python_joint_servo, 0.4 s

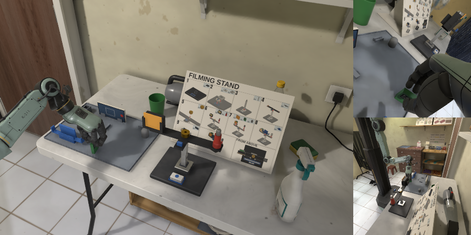R joints -6 -1 106 -36 -95 71, 505 -74 63, 0 0 -100, 31 -95 0, 23, tips 19 35 148, 31 77 150, 8 77 150, -13 48 80. Torso joints 673. Camera -86 -783 862, 68 39 -62, 51 -86 2
arm.servo_j([-0.101, -0.016, 1.849, -0.631, -1.654, 1.247])
arm.gripper.move(0.023)
arm.move_thumb(0.019, 0.035, 0.148)
arm.move_index(0.031, 0.077, 0.150)
arm.move_middle(0.008, 0.077, 0.150)
arm.move_ring(-0.013, 0.048, 0.080)
torso.move(0.673)

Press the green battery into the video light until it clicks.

arm.gripper.move(0.009)
arm.move_thumb(0.019, 0.043, 0.149)
arm.move_index(0.031, 0.070, 0.150)
arm.move_middle(0.008, 0.068, 0.150)
arm.move_ring(-0.013, 0.048, 0.079)
